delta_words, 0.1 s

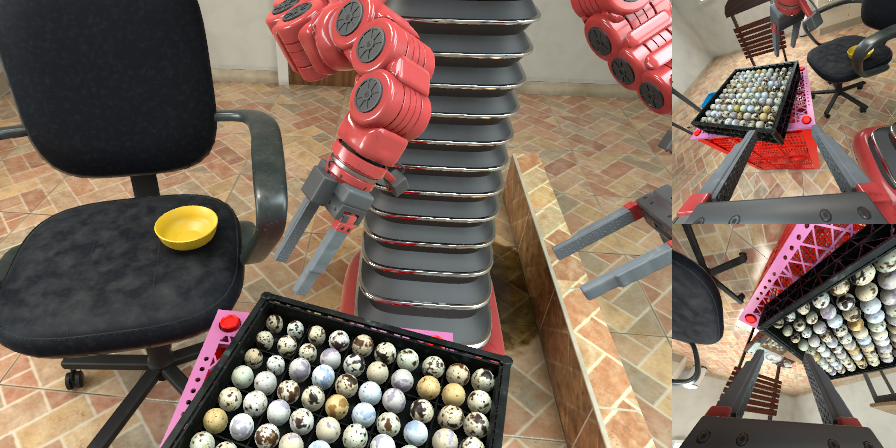R -56 441 484, -50 83 -25, 44 0 -90, 57. L 289 417 456, -82 57 -9, 3 20 98, 80. Camera 1278, 0 61 79, 100 0 0

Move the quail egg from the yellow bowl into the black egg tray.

R right 6 up 4 away 26 tipaway 0 open 5 L right 0 tipaway 0
